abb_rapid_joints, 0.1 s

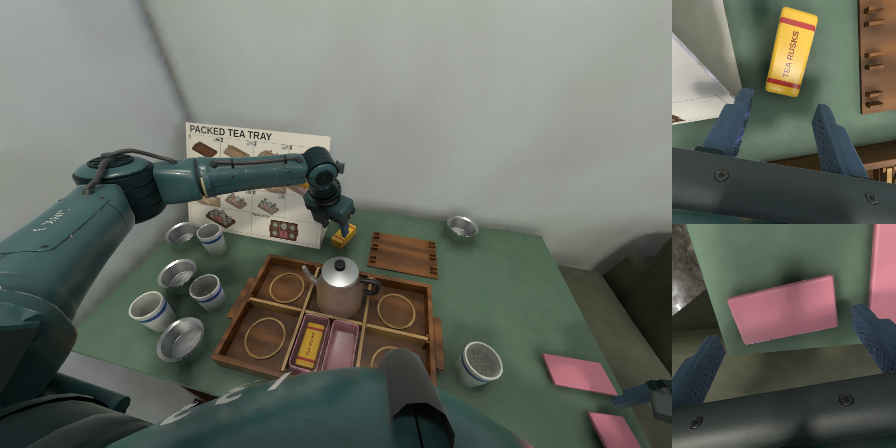R joints 95 106 -118 132 -107 74 -69, 242 -411 59, 0 0 -100, 99 13 0, 109. L joints 80 33 -91 87 74 -71 -144, 552 129 83, 23 -9 -97, -36 -93 0, 52. Torso joints 375. Base. Camera 109 19 527, 71 17 -69, 24 -97 0
T_ROB_R: MoveAbsJ [95.3,106.3,-118.1,132.1,-106.9,74.3,-68.7], vmax, fine, tool0;
T_ROB_R: g_MoveTo 108.6;
T_ROB_L: MoveAbsJ [80.1,32.9,-91.0,87.4,73.8,-71.3,-144.2], vmax, fine, tool0;
T_ROB_L: g_MoveTo 51.6;
Set_torso [374.7];
Set_base [0.0,0.0,0.0];

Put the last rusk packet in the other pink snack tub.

T_ROB_L: MoveAbsJ [77.1,31.0,-91.8,83.3,72.2,-68.2,-146.5], vmax, fine, tool0;
T_ROB_L: g_MoveTo 47.6;
Set_base [0.1,0.0,0.0];
